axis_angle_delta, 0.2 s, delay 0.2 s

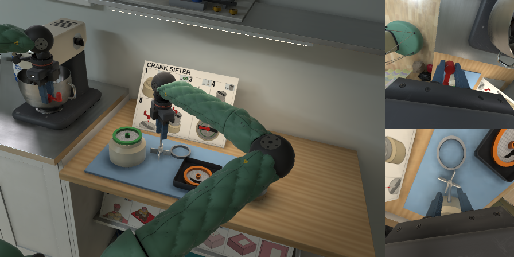R 789 -334 115, 0 0 -100, -85 -53 0, 36. L 734 61 255, 0 0 -100, 97 -25 0, 23. Camera -309 -424 872, 84 -2 -55, 4 -100 9

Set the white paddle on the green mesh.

right position: 0.0 0.0 0.0; gripper: 0.0
left position: 0.0 0.0 0.0; gripper: 0.0
